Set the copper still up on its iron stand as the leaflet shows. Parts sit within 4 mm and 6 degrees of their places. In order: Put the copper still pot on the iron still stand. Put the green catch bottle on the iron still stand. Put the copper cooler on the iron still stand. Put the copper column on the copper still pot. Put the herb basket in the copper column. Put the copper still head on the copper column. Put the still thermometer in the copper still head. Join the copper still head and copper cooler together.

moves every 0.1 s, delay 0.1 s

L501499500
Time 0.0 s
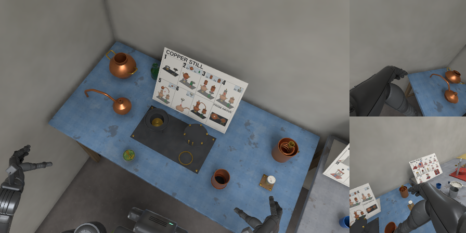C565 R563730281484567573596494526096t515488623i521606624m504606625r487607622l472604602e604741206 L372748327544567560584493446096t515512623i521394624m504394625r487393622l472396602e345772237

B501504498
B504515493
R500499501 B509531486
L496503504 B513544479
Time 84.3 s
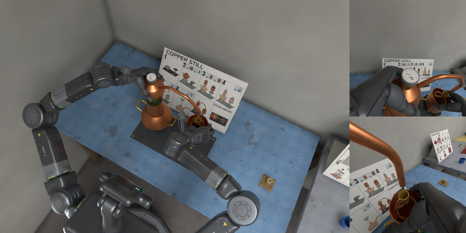C565 R523767367493576564600508502086t515496625i521596625m503596625r487594622l472591609e553727278 L480733391564570467461493408083t514504625i521406625m504407626r488410621l473411609e372735362

R502489498500480500500
R503494498500479500500e518510479 Lt503459500i497527499
R503496498501479500500e518512479
R502497498501479500500e517513480
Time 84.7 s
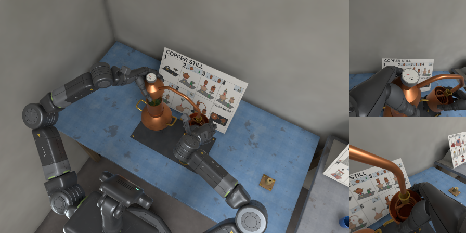C565 R523764366476576560596508528086t515495625i521596625m503596625r487594622l472591609e559730271 L480733391564570467461493408083t514504625i521406625m504407626r488410621l473411609e372735362

R502497499501479500500
R502498499500478500500t500539501i499473500
R502498500500479500500
R502498500500479500500
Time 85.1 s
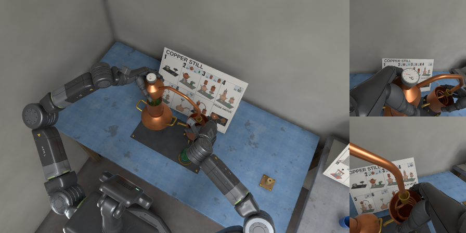C565 R523763366460576551584508554086t515495625i521596625m503596625r487594622l472591609e565735264 L480733391564570467461493408083t514504625i521406625m504407626r488410621l473411609e372735362

R501497500500479500500 Lt503460500
R502498499500479500500e507512493
R501498499501479500500
R501498500501479500500
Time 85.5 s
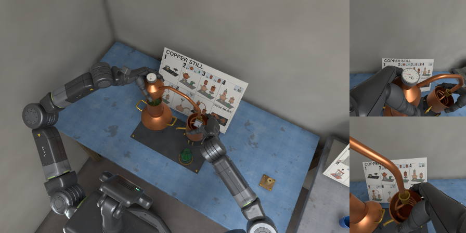C565 R523763366448576538566508575086t515495625i521596625m503596625r487594622l472591609e568740260 L480733391564570467461493408083t515504625i521406625m504407626r488410621l473411609e372735362

R501498501500479500500
R501498501500479500500t499539501m501482499
R501498500500479500500
R500498500501479500500
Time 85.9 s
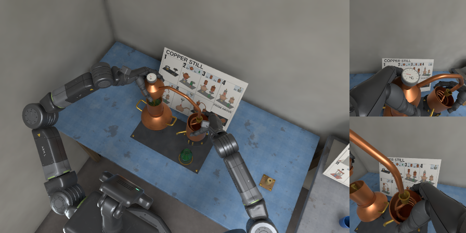C565 R523763366439576522542508590086t515495625i521596625m503596625r487594622l472591609e570745261 L480733391564570467461493408082t515504625i521406625m504407626r488410621l473411609e372735362

R500498500501479500500
R500498500500479500500
R500497500500479500500
R499497501500479500500 Lt503461501
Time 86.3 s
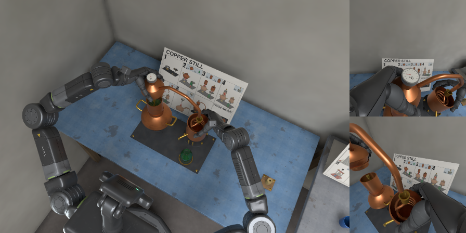C565 R523763366435576504516508598086t514495625i521596625m504596625r487594622l472591609e570751266 L480733391564570467461493408082t515504625i521406625m504407626r488410621l473411609e372735362

R499498501500478500500e489505525
R499498500500478500500
R499498500501479500500t499538502i499472500m501482499
R499497500501480500500 Lt499467496m500514498r500508500l500503501
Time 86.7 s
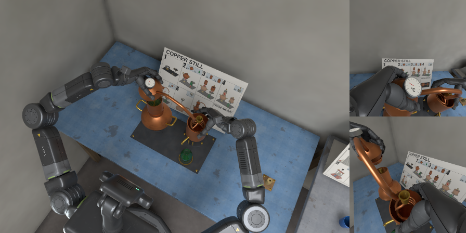C565 R523763366436576485487508599086t514495624i521596625m504596625r487594622l472591609e566753275 L480733391564570467461493408058t519489627i519421626m506413625r488411622l472410609e372735362

R499498500501482500500 Lt498470493i500512498m500515498r500509500l501506502
R499498500500485500500 Lt496471493r501509500
R499499499500491499500t501539502i498472500m501483499r502493500 Lt494473493m501515498
Lt493480496i500506499m501509499r501504500l502500500
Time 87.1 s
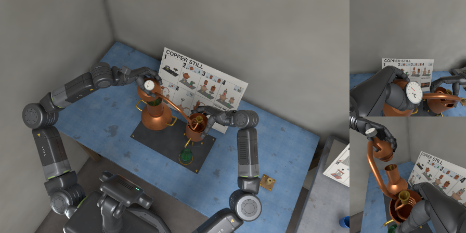C565 R523763366441576472465508593088t513493624i522596625m504597625r487594622l472591609e560754284 L480733391564570467461493408053t521487626i519423625m505415625r487414622l472412610e372735362

Lt492489498i500501500m501506499l502499499
R501497498500500500500 Lt492496499i500495500m501504499r500502500
Lt493500499i500493500m501502499r500501500l502499500
Lt493502500i501493500m500501500
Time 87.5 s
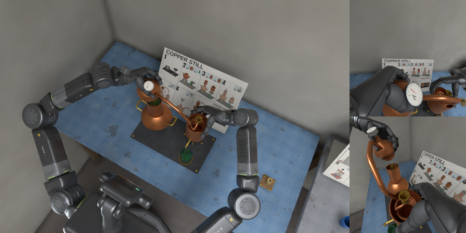C565 R523763366442576471464508593087t514494624i521596625m504597625r487594622l472591609e559754285 L480733391564570468461493408057t519490625i520421625m505416625r488414622l473411609e372735362

Lt494504500i501499500m499500500
Lt496499500i501503500m499502500l500503501
Lt498490500i500508500m500507500r500504500l498501501
Lt499485499i500508499m500507499
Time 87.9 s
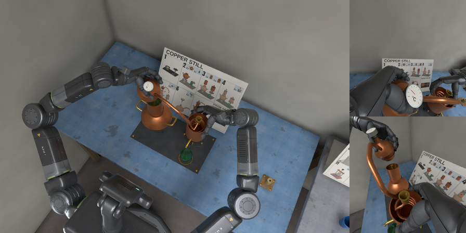C565 R523763366442576471464508593087t514494624i521596625m504597625r487595622l472591609e559754285 L480733391564570467461493408062t515494625i521419625m504415625r488414622l474411609e372735362

Lt499483499i500510499m500511499r501505500
Rt501537502i498471500m501482499r501492500 Lt499481498i500508499m500512498l501500500
L500498498500500501500t498481497i500507499m501513498r501505500
Lm501513498l501500500
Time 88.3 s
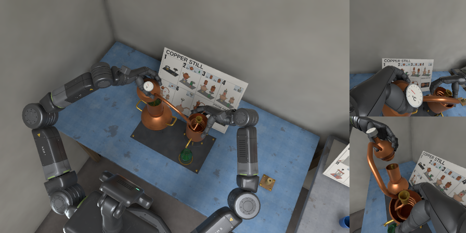C565 R523763366442576471464508593087t514494624i521596625m504596625r487594622l472591609e559754285 L480733391564570467461493408053t517490625i521427625m504417626r488415622l473411609e372735362

Lt497481497i500508499m501515498r500505499l501501500
Lm501516498
L500498499t496483498i500506499m501515498
L501498500499500501500t496485498i500504499m501511498r500505500l499500500
L502498501497500501500t496488499i499502500m501510498r501504500
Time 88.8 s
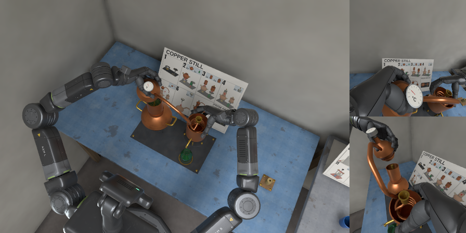C565 R523763366442576471464508593087t514494624i521596625m504596625r487594622l472591609e559754285 L480733391564570467461493408051t517489624i521429625m504418627r488416622l474412609e372735362

L503500502494500501500t496490499i499500500
L504502503491501501500t496491499m501509498
L505504504489500502500t497492500i500499500
L505506503488500502500r500503500l499500500
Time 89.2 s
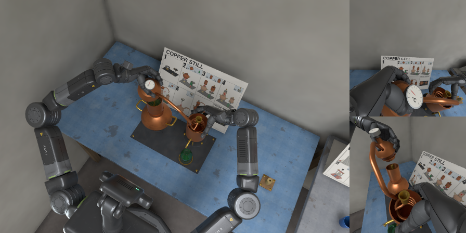C565 R523763366442576471464508593087t514494624i521596625m504596625r487594622l472591609e559754285 L481734392563567461461484409052t515490624i521428625m504418626r488416622l473412609e375735363

L505507501488500502500
L504507500489500501500t498490500i500502500m501510498
L503505500491500501500t498489500i500503500m501511498
L502504500493500500500t499488499r500504500l500501500
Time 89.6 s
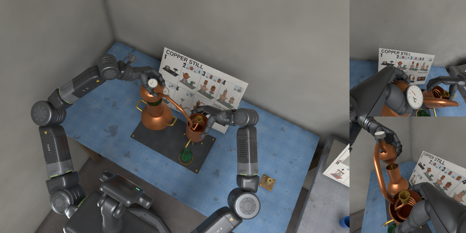C565 R523763366442576471464508593087t514494624i521596625m504596625r487594622l472591609e559754285 L483737393562561451462470413052t515490624i521428625m504418626r488416622l472411609e379736364

Lm501510498
L501499498498500500500
Lt499490499i500501499
Rt500536502i499470499r502491500 L500498498t499491499i500500499m501509498r500503500
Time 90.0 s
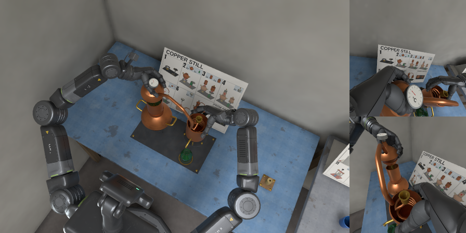C565 R523763366442576471464508593087t514494624i521596625m504596625r487594622l472591609e559754285 L484738393563558448462465414052t515490624i521429625m504418627r488416622l473412609e380737365

Lt499492500i500499500
L499499499
L499499499499500499500t499489500i500502500m500511498l500501500
L499500499497499497500
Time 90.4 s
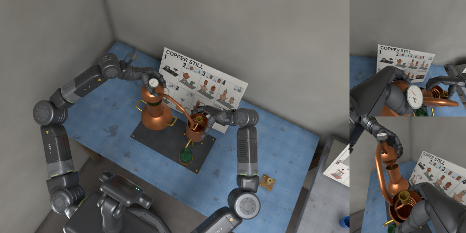C565 R523763366442576471464508593087t514493624i521596625m504596626r487593621l472591609e559754285 L484738393563558448462465414053t515491624i521428625m504418626r488416622l473412609e380737365

L499501500495499496500m501510498
L498502500495499495500t500490500i500501500l500502501
L499502499495499495500
L499502499495498495500
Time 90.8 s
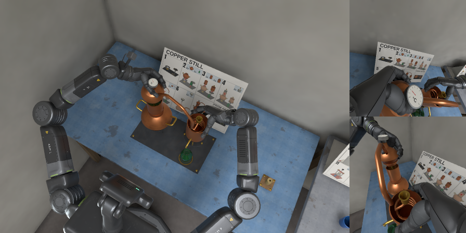C565 R523763366442576471464508593087t514493624i521596625m504596626r487593621l472591609e559754285 L484739394566552446461463416052t515490624i521429625m504418626r488416622l473412609e378739366

L500501498496499496500m501509498l499501500
L499500499497499497500
hold
hold
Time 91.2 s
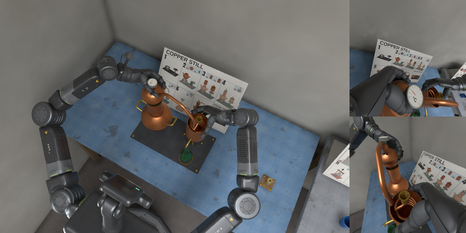C565 R523763366442576471464508593087t514493624i521596625m504596626r487593621l472591609e559754285 L484740394570545445460461417052t515490624i521429625m504418626r488416622l472412609e376742366

hold
R500500499501498499500 L500497498
R500502500502496498500 L500497498500500499500
R500508500 L500496498
R500512499
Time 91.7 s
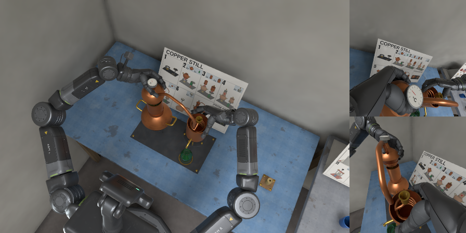C565 R523764366444577470462507592087t514493624i521596625m504596626r487593621l472591609e559754286 L484739394570545445460461417052t515490624i521429625m504418626r488416622l472412609e376742366

R500516498 L500496499500500499500
R500514498 L500497498500499499500
R500510498 L500497499500497499500t501490500l500502501
R500505499e500501500 L499498499500495500500
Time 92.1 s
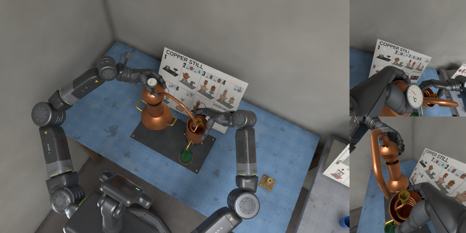C565 R523770366444578470461507592087t514493624i521596625m504596626r487593621l472591609e560757285 L484739394571544445459461417052t515490624i521429625m504418626r488416622l472412609e376743366

L498497499500493500500
L498498499500491501500
L498498500500491500500m501510498l500501500
L499498500500493500500
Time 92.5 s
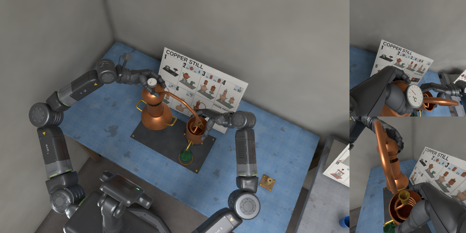C565 R523772366444578470461507592087t514493624i521596625m504596626r487593621l472591609e560757285 L484739394576544451467461414052t516490624i521429625m504418626r488416622l473412610e373742365

L499498499500496500500
hold
hold
L500501498501500501500e500498499
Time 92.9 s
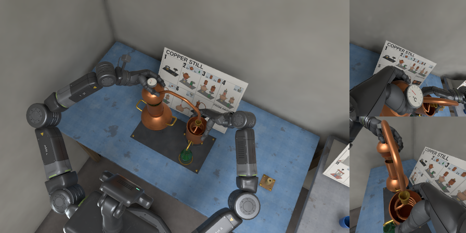C565 R523772366444578470461507592087t514493624i521595625m504596626r487593621l472591609e560757285 L484739395579544456473461412052t516490624i521429625m504418626r488416622l473412609e372741364

L500504498501500502500e500498499
L500507498501500503500e501500500
L500509499e501502501
L500511499501500502500
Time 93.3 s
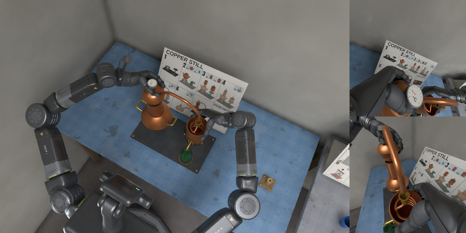C565 R523772366444578470461507592087t515493624i521595625m504596626r487593621l472591609e560757285 L484741394578545457473462412052t516490624i521429625m504418626r488416622l473412609e372740364

L500510498
L500509498
L500506498
Lt499490500
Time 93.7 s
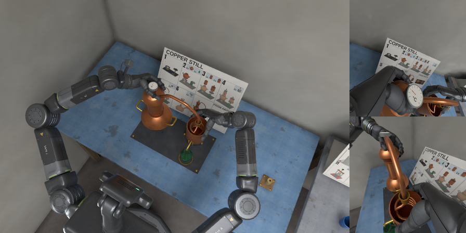C565 R523772366444578470461507592087t515493624i521595625m504596626r487593621l472591609e560757285 L484746394577547457474462411052t516490624i521429625m504418626r488416622l473412609e371742364

hold
Lt499490499m501511497
hold
L500499499t499488499m501512497r501504500l500502500
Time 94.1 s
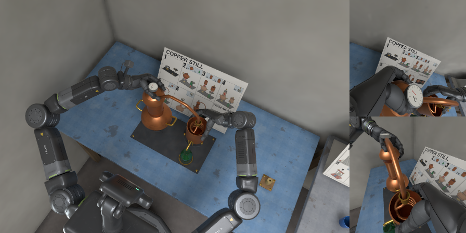C565 R523772366444578470461507592087t515493624i521595625m504596626r487593621l472591609e560757285 L484746394577547457474462411052t516490624i521429625m504418626r488416622l473412609e371742364

R499499498t500518503i499485501m501492500r501496500 L500500499t499494500m500506499r500502500l500501500
Rt500501500i500500501m500499500r500499500 Lt500500501i500499500m500499500r500499500l500499500
R500498498t500499499i500501500m500501500r500501500l500501500 Lt500501500r500498500l500501501
Rt500499499i500501500m500502500r500502500l500502499 Lt500501500i500498500m500498500r500498500l500501501
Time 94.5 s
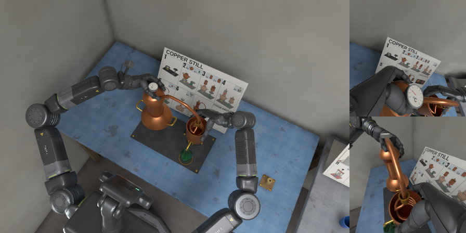C565 R523772366444578470461507592090t515492624i521596625m504596626r487594621l472591609e560757285 L484746394577547457474462411053t516492624i521429625m504418626r488416622l473412609e371742364

R500498499t500499499i500501500m500502500r500503500l500503499 Lt499501500i500497500m500498500r500497500l500498500
Rt500498499i500502500m500503500r500503500l500503499 Lt499502500i500497500m500497500r500497500l500496499
Rt500491496i500511497m500513498r500511500l500510496 Lt499508500i500487500m500493499r500492500l500495498
Rt500489495i500513495m500514496r500517497 Lt498514499i500480500m500488499r500487500l499491496
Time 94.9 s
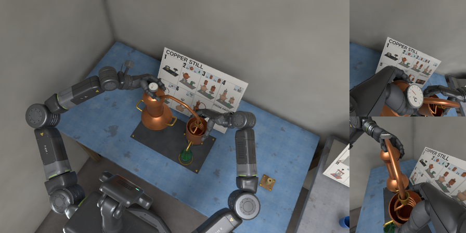C565 R523772366444578470461507592093t515490623i521599625m504599626r487596621l472593608e560757285 L484747394577547457474462411059t517494624i521425625m504415626r488413622l473411609e371742364

R504494501l500513492 Lt498519497i500479500m500485499r500485499l499486493
R511484504t500497499r501507497l500511493 Lt499517497i500479499m500484500r500484497l499487493
R520472507500502500500t500501501 L499498499t500513495i500483496m500485497r500485495l500487492
R529463506500506500500 L498498499m500490498r500491497l499492494
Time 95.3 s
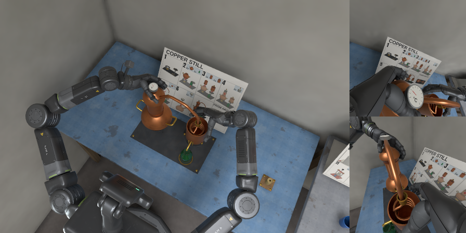C565 R525770367444578470461507592096t515480618i521611621m504612622r487613619l473604602e559756286 L484747394577547457474462411096t515513622i521401625m504399626r488396621l473397603e371742364

R537465495501511500500l499505497 L498499499i500495498m500495498r500497499l499496498
R541473477501516501500 L498499498t501500500r500501501l499501501
R544482462502519501500l499503498e537500447 L498500498t502499501
R544486456502520502500e537503439 L498499498t502497502r500501501
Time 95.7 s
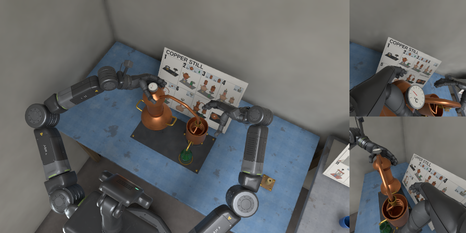C565 R537757367441577478473507596096t515482619i521612620m504613622r488613618l473609599e559750284 L483747395577547457474462411096t515519619i521390622m504389623r488388619l472390598e370742364

R540488458502519501500e528503442 L497500499t499498501
R534490464501516501500e519504453 L496500500
R523491474501511500500l500501499 L495500500
R511497487500506501500 L494502500
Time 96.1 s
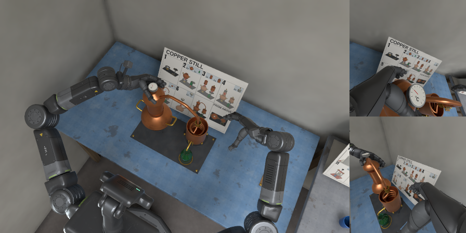C565 R553753352436577496497504600096t515482619i521612620m504613622r488613618l472609599e571751262 L482747395577547457474462411096t516517621i521390622m504389623r488389620l472391599e369743364

L492500502
R499498500500500500500 L487497504
R499499499 L478495506
L469492509
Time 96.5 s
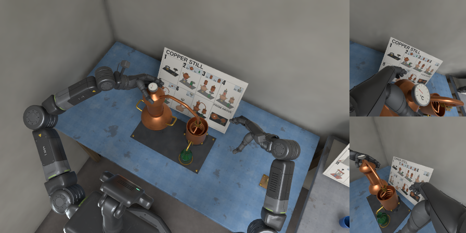C565 R556752349435576499503504600096t515482619i521612620m504613622r488613618l473608600e573751257 L479748395577547457474462411096t515516621i521390622m504389623r488389620l472391599e367744364

L460489512502499501500e480502491
L451486514505497504500
L449483514509495506500
L450483513511494508500
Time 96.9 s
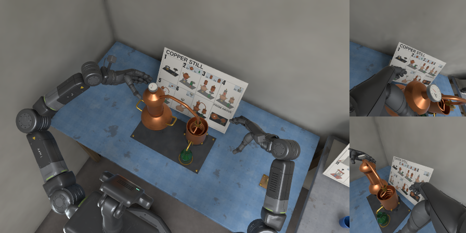C565 R556752349436576499503504600096t515482619i521612620m504613622r488613618l473608600e573751257 L465744400577550460476464410096t515517621i521390622m504389623r488389620l472391599e360745360

L458484511511494508500
L467486509510494507500
L478490505507496505500
L490495501504498503500
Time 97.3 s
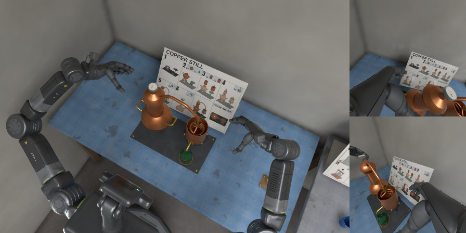C565 R556752349436576499503504600096t515482619i521612620m504613622r488613618l473608600e573751257 L448739405574562474487475404096t515517621i521390622m504389623r488389620l472391599e353745356

hold
hold
hold
hold
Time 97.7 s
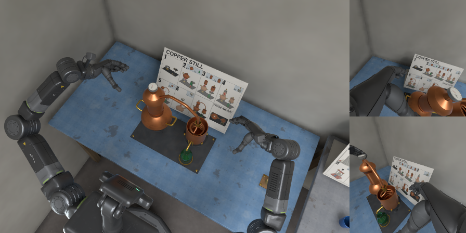C565 R556752349436576499503504600096t515482619i521612620m504613622r488613618l473608600e573751258 L446738406573565477489478403096t515517621i521390622m504389623r488389620l472391599e352745355

L500498499
hold
hold
hold
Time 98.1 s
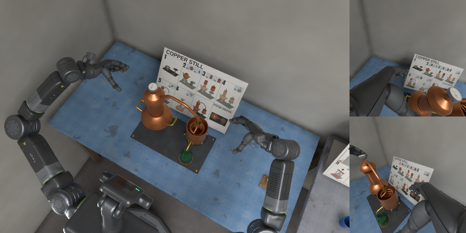C565 R556752349436576499503504600096t515482619i521612620m504613622r488613618l473608600e573751258 L446738406573564477489478403096t515517621i521390622m504389623r488389620l472391599e352745355

hold
hold
hold
hold
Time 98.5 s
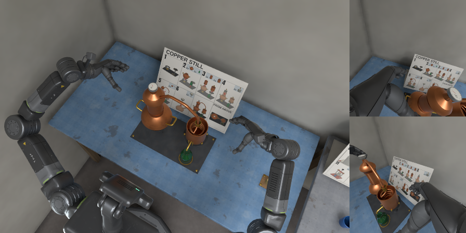C565 R556752349436576499503504600096t515482619i521612620m504613622r488613618l473608600e573751258 L446738406573564477489478403096t515517621i521390622m504389623r488389620l472391599e352745355

done
